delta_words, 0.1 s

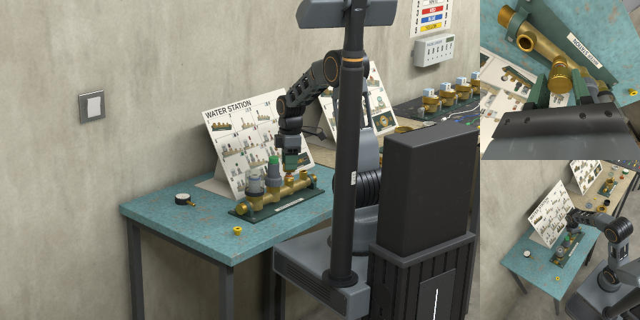R 156 766 2041, 0 100 0, 12 0 -99, 39. Camera 885, 0 35 94, 100 0 0

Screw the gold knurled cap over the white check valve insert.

R down 6 close 9
